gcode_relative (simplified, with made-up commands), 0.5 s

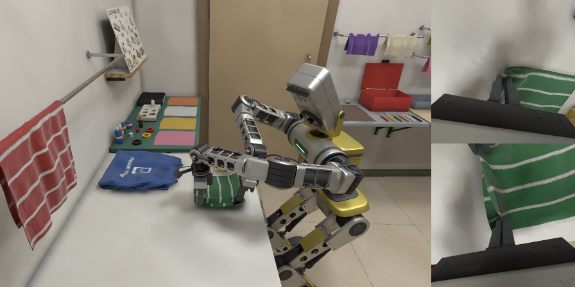R 390 95 824, 24 -4 -97, -15 -99 0, 2. L 540 80 823, 0 -2 -100, -15 -99 2, 8. Base. Camera 650 915 1526, -17 -86 -48, -98 18 2

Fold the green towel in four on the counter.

T1 G91 G1 X-0.2 Y-2.9 Z7.9 A0.0 B0.0 C0.0 S0.6
T2 G91 G1 X-0.2 Y-3.1 Z8.0 A0.0 B0.0 C0.0 S7.5
